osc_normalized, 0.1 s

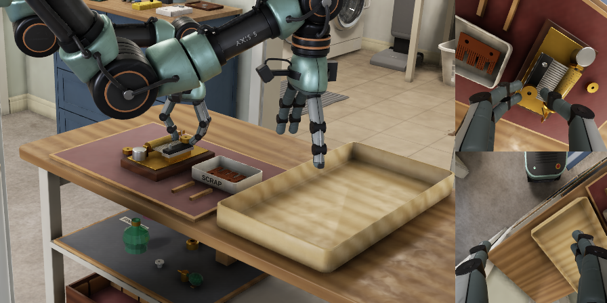R 564 -184 257, 0 1 -100, 0 100 1, 126, tips 0 -75 146, 12 74 147, -12 74 147. L 486 329 80, 0 0 -100, -85 52 0, 28, tips 0 23 146, 12 -22 146, -12 -22 147. Base. Camera 124 -1253 693, 26 89 -37, 96 -27 4

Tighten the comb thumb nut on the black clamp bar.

[0.000, 0.000, 0.000, 0.000, 0.000, 0.000, -1.00, 0.000, 0.000, 0.000, 0.000, 0.000, 0.000, 0.000, 0.000, 0.000, 0.001, -0.004, -0.003, 0.001, 0.000, 0.330, 0.55, 0.000, 0.000, 0.000, 0.000, 0.000, 0.000, 0.000, 0.000, 0.000, 0.000, 0.000, 0.000]
